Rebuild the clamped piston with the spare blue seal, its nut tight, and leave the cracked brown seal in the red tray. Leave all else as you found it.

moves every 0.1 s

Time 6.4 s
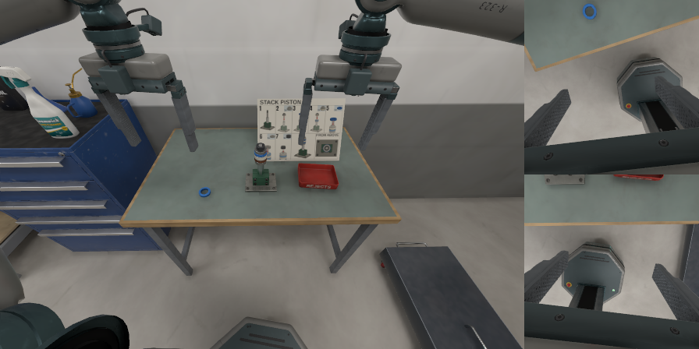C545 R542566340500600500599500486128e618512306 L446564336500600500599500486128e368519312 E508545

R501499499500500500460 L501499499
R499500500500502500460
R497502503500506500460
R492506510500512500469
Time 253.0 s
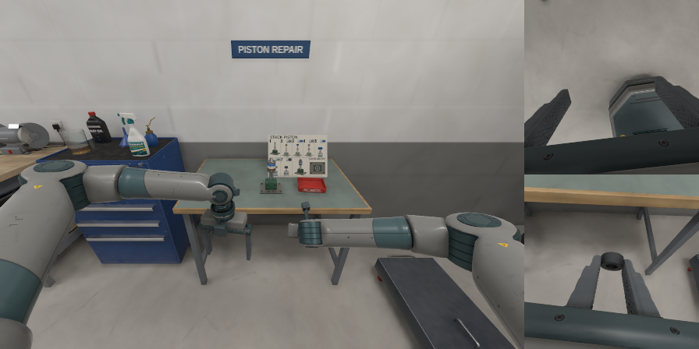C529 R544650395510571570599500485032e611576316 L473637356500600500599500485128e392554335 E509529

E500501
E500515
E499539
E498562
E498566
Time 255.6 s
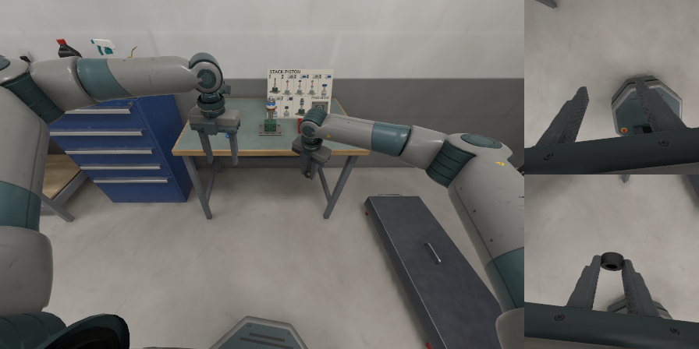C545 R549638385512598514572501431032e606564322 L469602366500600500599500485072e390534334 E508545

R507492486487518513500 L497468506
R507492486488518513500 L497468506
R506492486489519514500 L498473505
R507493486490518515500 L499478504
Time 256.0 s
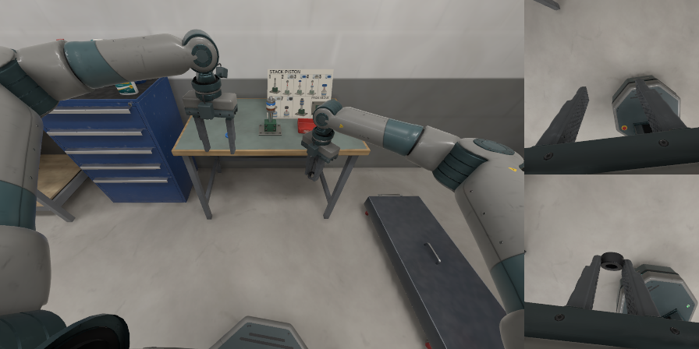C545 R551636381498600499556500417032e611566320 L468592368500600500599500485072e391530333 E508545

R507493487491518516500 L500486502
R508492487491518516500
R507492487492518516500
R507492486493518517500
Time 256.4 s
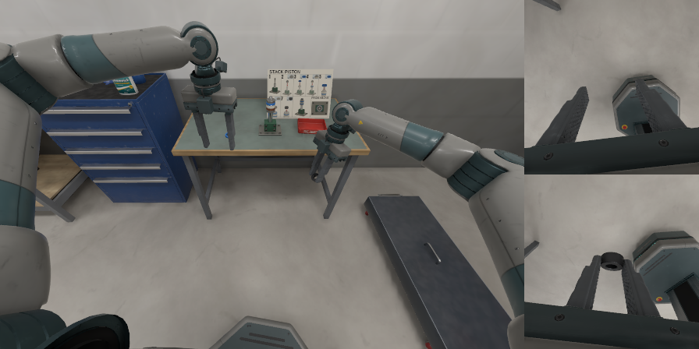C545 R553633377479597491538500407032e618569315 L468589369500600500599500485072e391529333 E508545

R507492486494518517500
R508493486495519518500
R508492487496519518500
R508493487497518518500
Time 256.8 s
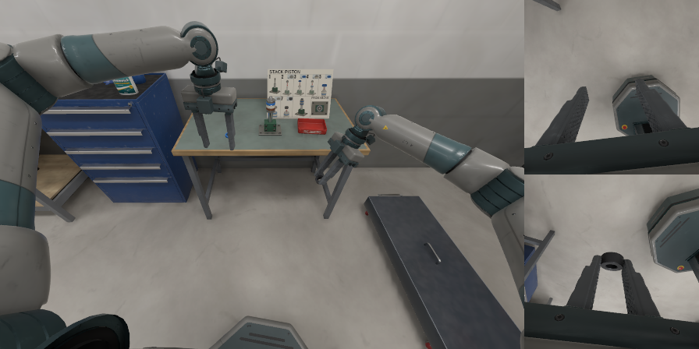C545 R556631373458590493517500401032e628574306 L468589369500600500599500485072e391529333 E508545

R507492487498518518500
R507492487499518518500
R507492487499518518500
R507492487500518518500
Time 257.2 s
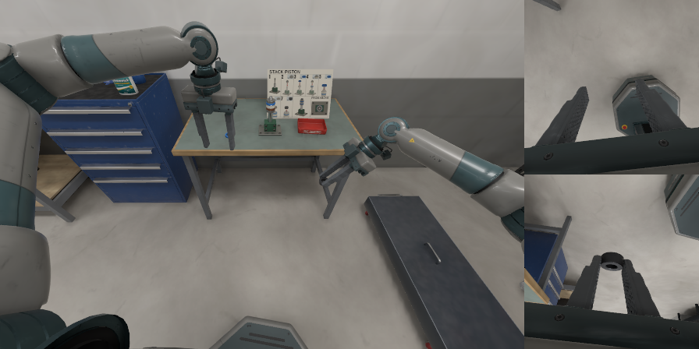C545 R558629369440580503496500400032e639579294 L468589369500600500599500485072e391529333 E508545

R506493488501515516500
R505495491501512513500
R503496494501507508500
hold
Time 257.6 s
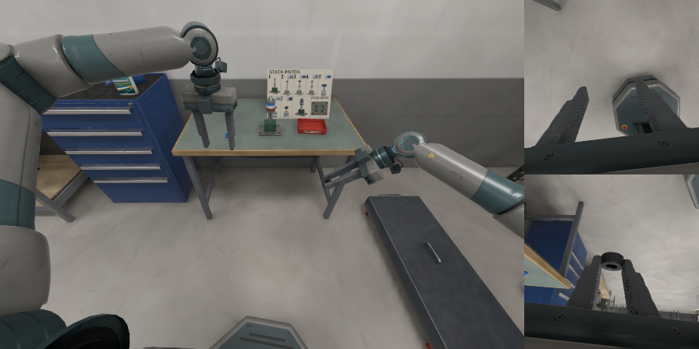C545 R560628366430571512483500402032e646584283 L468589369500600500599500485072e391529333 E508545

hold
hold
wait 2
B502500500
B506500500
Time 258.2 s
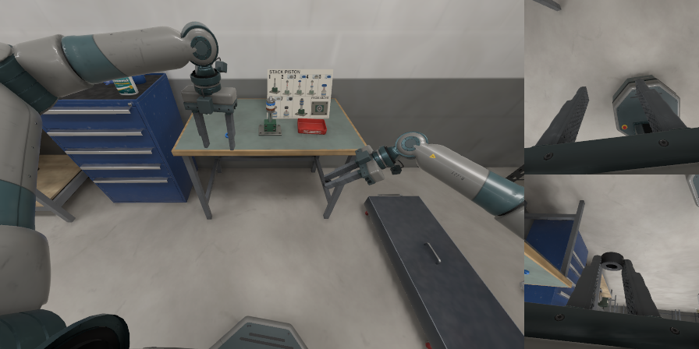C545 R560628366430571512482500402032e647584283 L468589369500600500599500485072e391529334 E508545

B513501500
B520501499
B526501499
B532501499
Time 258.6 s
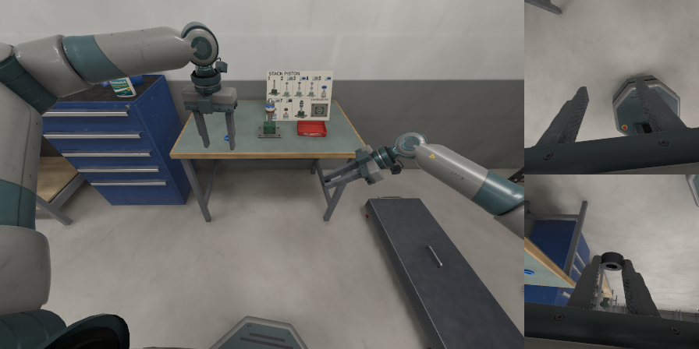C545 R560628367430571512482500402032e647584283 L468590370500600500599500485072e391529334 E508545

B538501500
B543501499
B547501499
B551502499
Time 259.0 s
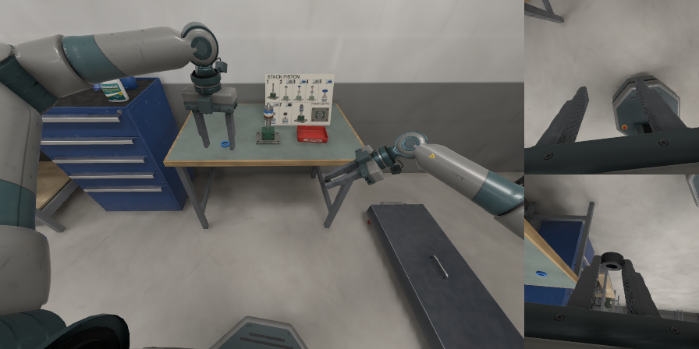C545 R560628366430571512482500402032e647584283 L468590369500600500599500485072e391529334 E508545

B555502499
B557502499
B559501499
B560501499
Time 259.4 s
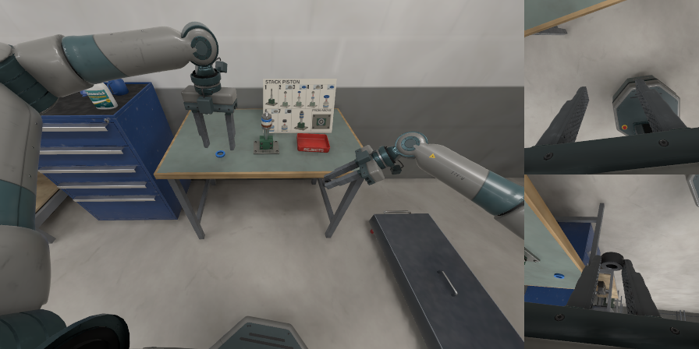C545 R560628366430571512482500402032e647584282 L468590369500600500599500485072e391529333 E508545

B560502498
B558502498
B557502499
B555501499
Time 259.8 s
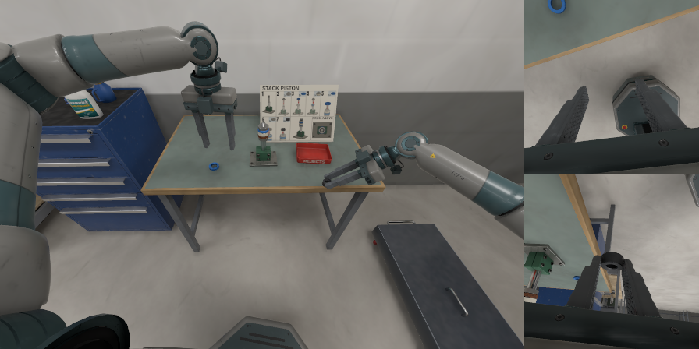C545 R560628366430571512483500402032e647584282 L468590369500600500599500485072e391529333 E508545

B552502499
B547501499
B543501499
B538501499
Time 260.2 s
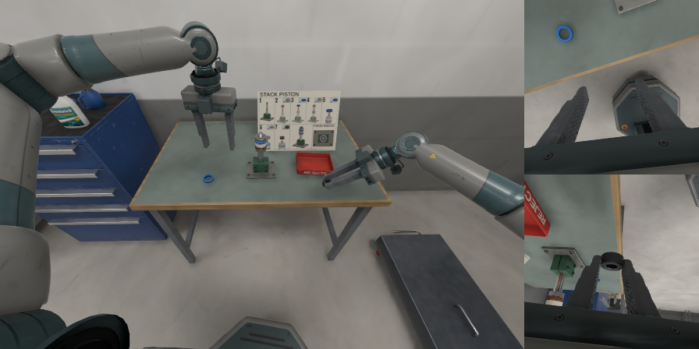C545 R560628366430571512483499402032e647584282 L468590369500600500599500485072e391529333 E508545

B533502499
B526501500
B520501500
B513500500
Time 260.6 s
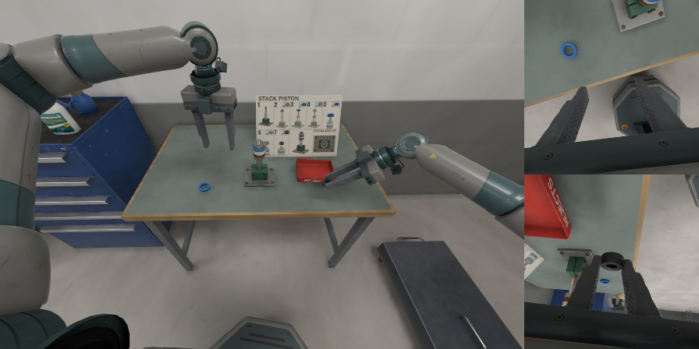C545 R560628366430571512483499402032e647584281 L468590369500600500599500485072e391528332 E508545

hold
hold
hold
hold
